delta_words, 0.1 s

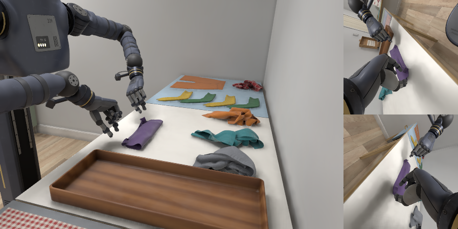R -185 347 777, 47 87 -11, 26 -2 97, 15, tips 15 26 124, 15 68 125, 6 43 74, -10 40 66, -22 40 59. L -115 346 1010, 46 87 -17, 31 2 95, 15, tips 15 -25 124, 15 -68 125, 7 -44 74, -10 -41 66, -21 -39 60. Base. Camera 401, 1 34 94, 100 -4 0

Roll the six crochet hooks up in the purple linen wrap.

R right 5 up 12 tipaway 3 cw 6 tipleft 5 open 1t500500500i500500500m500500499r500500499l500500500 L right 8 up 11 away 13 ccw 6 tipleft 6 close 1t500500500i500500500m500501500r500500500l500500500 B500500500
